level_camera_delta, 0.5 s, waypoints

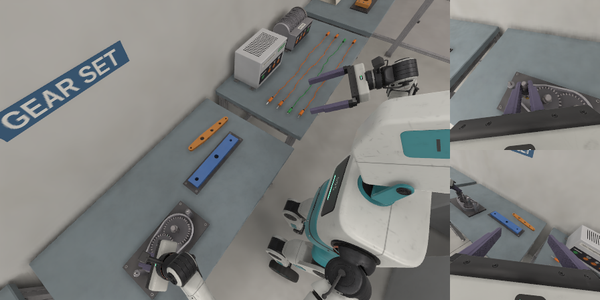R 324 559 552, -83 54 16, 13 -8 99, 128. L -288 804 17, -66 74 9, 14 0 99, 17. Base. Camera 922, -1 87 50, 100 1 0

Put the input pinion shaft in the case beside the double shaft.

R500500500 L503511499501501499483 B500500500
